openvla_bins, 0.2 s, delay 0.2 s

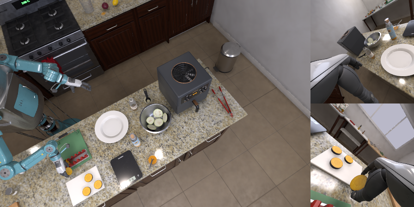R -595 460 1288, 8 57 82, 29 77 -57, 35, tips 15 12 125, 15 82 126, 7 43 70. L -518 -93 1331, 8 43 90, -99 14 2, 96, tips 15 12 123, 21 -106 124, 4 -106 125. Base. Camera 1418, -8 -43 -90

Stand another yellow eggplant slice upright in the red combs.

125 116 135 125 105 127 89 128 128 128 128 128 128 128 128 128 128 128 128 128 128 128 255 128 128 128 128 128 128 128 128 128 128 128 128
